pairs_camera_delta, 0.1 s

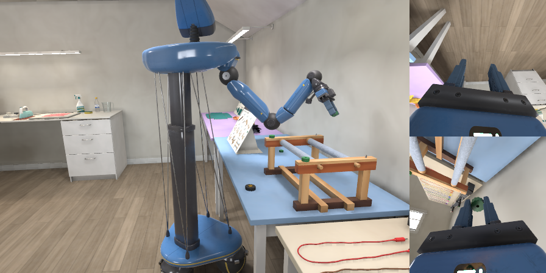R 630 -116 1275, 25 87 -42, 72 12 68, 28. L -219 -104 2181, -4 84 54, -99 -10 7, 52. Base. Camera 1371, -3 -97 -23

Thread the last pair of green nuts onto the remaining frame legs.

R: position x=-24 y=-24 z=-39 rotation rx=-5.0 ry=-7.3 rz=+1.3 grip=-28 | base forward=+0 left=+0 turn_left=+0.0
